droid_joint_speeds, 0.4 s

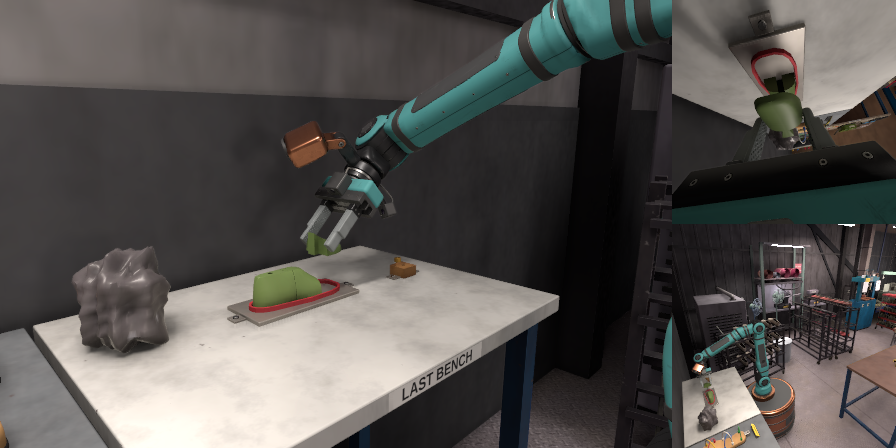R joints -18 -3 118 48 75 -110, 507 318 95, -27 67 -69, -93 -36 1, 51. Camera -236 592 287, 91 -37 -20, -38 -93 -1

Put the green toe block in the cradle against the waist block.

[-0.05, 0.02, 0.06, 0.03, -0.09, -0.03, 0.59]
